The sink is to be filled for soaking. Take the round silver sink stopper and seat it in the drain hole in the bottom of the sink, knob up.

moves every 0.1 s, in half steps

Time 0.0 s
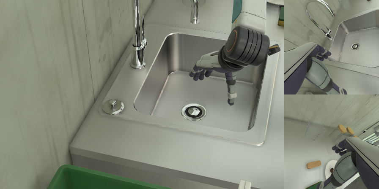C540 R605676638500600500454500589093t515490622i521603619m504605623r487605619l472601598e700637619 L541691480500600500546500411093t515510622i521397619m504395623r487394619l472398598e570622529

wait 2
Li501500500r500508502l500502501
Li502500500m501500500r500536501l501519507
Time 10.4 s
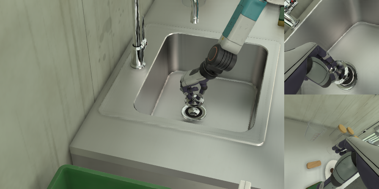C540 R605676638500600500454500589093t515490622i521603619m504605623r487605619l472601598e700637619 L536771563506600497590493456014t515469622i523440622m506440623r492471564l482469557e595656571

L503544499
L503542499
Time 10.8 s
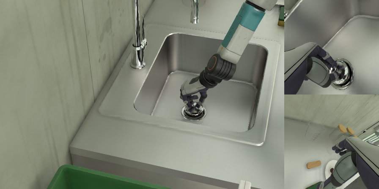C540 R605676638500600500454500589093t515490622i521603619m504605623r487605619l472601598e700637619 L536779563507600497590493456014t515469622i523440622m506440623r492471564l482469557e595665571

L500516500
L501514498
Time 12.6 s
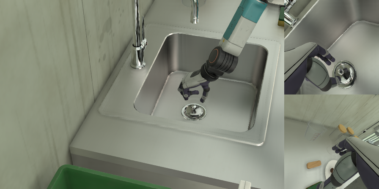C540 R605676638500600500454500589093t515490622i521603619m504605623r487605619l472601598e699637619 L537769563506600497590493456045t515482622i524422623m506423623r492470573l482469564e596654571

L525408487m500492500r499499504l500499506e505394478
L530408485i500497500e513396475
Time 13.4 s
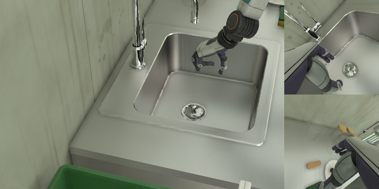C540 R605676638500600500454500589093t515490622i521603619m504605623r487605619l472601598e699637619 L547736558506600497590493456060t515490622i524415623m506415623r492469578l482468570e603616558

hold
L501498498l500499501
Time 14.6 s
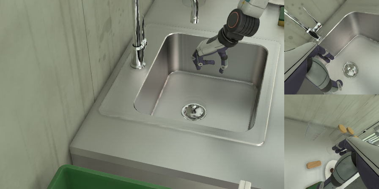C540 R605676638500600500454500589093t515490622i521603619m504605623r487605619l472601598e700637619 L547735558506600497590493456060t515490622i524415623m506415623r492469578l481467571e603616558

hold
hold
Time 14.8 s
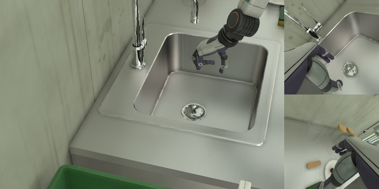C540 R605676638500600500454500589093t515490622i521603619m504605623r487605619l472601598e700637619 L547735558506600497590493456060t515490622i524415623m506415623r492469578l481467571e603616558

hold
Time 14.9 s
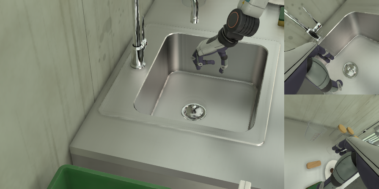C540 R605676639500600500454500589093t515490622i521603619m504605623r487605619l472601598e700637619 L547735558506600497590493456060t515490622i524415623m506415623r492469578l481467571e603616558

hold
hold
R500500500 L500498500
R501500503 L501500503
hold
hold
L500498500
hold
L499498497
hold
hold
hold
hold
hold
hold
hold
hold
hold
hold
hold
hold
hold
hold
R501500498 L503500499
R498500499 L500500500
hold
hold
R500498500
R500500500
R502500501
R503500499
hold
hold
hold
hold
hold
hold
hold
hold
hold
hold
hold
R501498498
hold
R500498500 L500500500
R501500503 L500500504
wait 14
L500498496
R500498496
L501500498
L500500500
hold
hold
hold
L500500500
hold
hold
hold
hold
hold
hold
hold
hold
hold
hold
hold
L503498499
hold
hold
L499500502
hold
hold
hold
L501498498
hold
hold
hold
hold
hold
hold
hold
hold
hold
hold
R502498496
hold
hold
hold
hold
R498498499
hold
hold
hold
hold
hold
hold
hold
hold
hold
hold
hold
R503498497 L503498499
hold
hold
hold
hold
hold
hold
L500500500
hold
hold
hold
hold
hold
hold
hold
hold
hold
hold
hold
hold
R500500500
R498500499
done
